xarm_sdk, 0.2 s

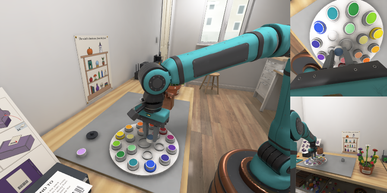R 593 470 74, 0 -1 -100, 100 1 0, 28. Camera 414 820 417, 46 -78 -42, -86 -52 2
arm.set_servo_cartesian([593.2, 469.6, 73.9, 179.7, 0.4, 90.3])
arm.set_gripper_position(216)

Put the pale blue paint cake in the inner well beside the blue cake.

arm.set_servo_cartesian([583.7, 504.6, 67.1, 180.1, -0.2, 87.8])
arm.set_gripper_position(0)
